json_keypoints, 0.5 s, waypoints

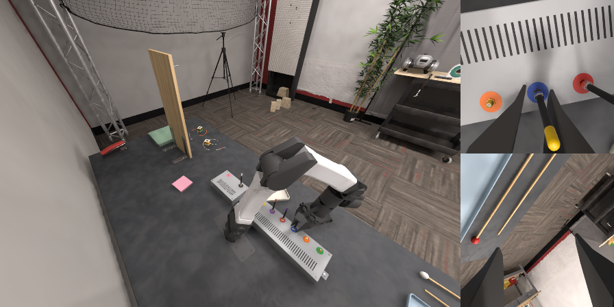R 363 -298 176, 74 4 -67, 37 81 46, 75. L 249 164 64, -30 10 -95, 24 97 2, 24. Camera -112 70 656, 44 63 -64, 82 -57 0
{"right": {"points": [274.5, -303.3, 256.6, 345.7, -336.6, 154.2, 381.0, -260.0, 198.0]}, "left": {"points": [285.1, 152.4, 177.9, 254.1, 185.1, 64.5, 243.5, 142.6, 63.6]}}

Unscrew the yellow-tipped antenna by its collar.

{"right": {"points": [274.5, -303.7, 256.7, 345.6, -337.1, 154.3, 381.1, -260.6, 198.1]}, "left": {"points": [260.1, 125.0, 177.5, 268.2, 170.1, 64.4, 227.2, 154.4, 63.8]}}
